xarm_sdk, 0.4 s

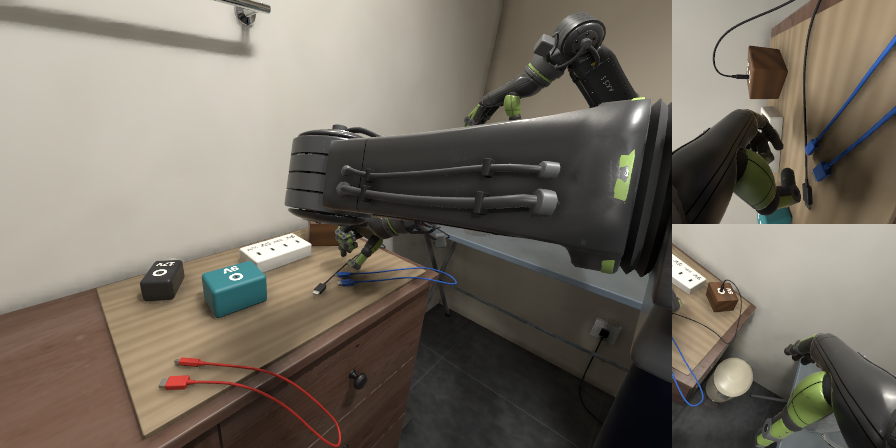R 413 -304 314, 0 0 -100, 100 0 0, 96, tips 15 -12 123, 21 106 124, 4 106 125, -13 107 122, -28 104 102. L 538 15 54, 26 61 -75, -92 39 0, 14, tips 17 -26 106, 17 -67 108, 7 -43 74, -10 -40 66, -21 -39 60. Base. Camera 125 431 378, 67 -64 -38, -67 -74 5
right.set_servo_cartesian([413.4, -304.3, 313.7, -179.9, -0.1, 90.0])
right.set_gripper_position(850)
right.move_thumb(15.0, -12.0, 123.1)
right.move_index(21.1, 105.6, 124.2)
right.move_middle(4.0, 106.3, 125.3)
right.move_ring(-12.5, 106.7, 121.6)
right.move_little(-28.1, 104.3, 102.2)
left.set_servo_cartesian([537.7, 14.8, 54.2, -180.0, 41.4, -112.9])
left.set_gripper_position(125)
left.move_thumb(17.5, -26.2, 106.5)
left.move_index(17.3, -67.2, 107.5)
left.move_middle(6.6, -43.3, 74.3)
left.move_ring(-9.9, -40.4, 66.0)
left.move_little(-21.1, -39.2, 59.9)
base.move(0.0, 0.0, 0.0)

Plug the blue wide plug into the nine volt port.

right.set_servo_cartesian([413.5, -304.2, 313.7, -179.9, -0.1, 90.0])
left.set_servo_cartesian([514.5, 25.1, 41.9, -180.4, 52.8, -118.2])
left.move_thumb(17.5, -25.8, 106.7)
left.move_index(17.5, -67.7, 107.9)
left.move_middle(6.6, -43.5, 74.0)
left.move_ring(-9.9, -39.9, 65.7)
left.move_little(-20.8, -39.1, 60.0)
base.move(-0.1, 0.1, 0.0)
